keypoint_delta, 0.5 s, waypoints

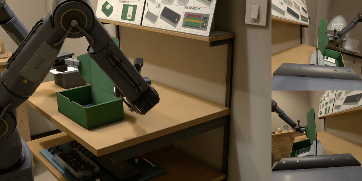R -47 343 1216, -27 1 96, 96 3 27, 2. L -232 343 1472, 84 1 -54, -54 -2 -84, 2. Base. Camera 1287, -1 30 95, 100 3 0

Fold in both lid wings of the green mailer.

R499500500480499495523500507 L500499499489501482513502519 B500500500
